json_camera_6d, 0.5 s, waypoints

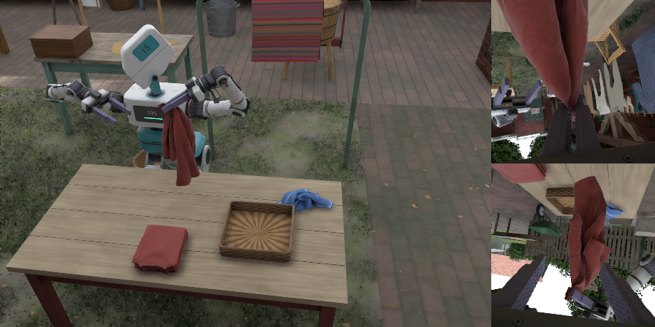R -544 -205 1825, 84 51 -18, 48 -54 69, 82. L -326 -225 1691, -86 50 10, 25 58 -78, 7. Base. Camera 2106, -3 -80 -60
{"right": {"position": [-0.544, -0.205, 1.825], "rotation": [-0.253, 0.673, 0.695, 0.477, -0.538, 0.695], "gripper": 0.082}, "left": {"position": [-0.326, -0.225, 1.691], "rotation": [0.443, 0.646, 0.621, 0.248, 0.578, -0.778], "gripper": 0.007}, "base": [0.000, 0.000, 0.000]}

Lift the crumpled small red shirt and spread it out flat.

{"right": {"position": [-0.510, -0.198, 1.800], "rotation": [-0.264, 0.692, 0.671, 0.370, -0.570, 0.734], "gripper": 0.070}, "left": {"position": [-0.332, -0.233, 1.702], "rotation": [0.480, 0.689, 0.543, 0.029, 0.606, -0.795], "gripper": 0.006}, "base": [0.000, 0.000, 0.000]}
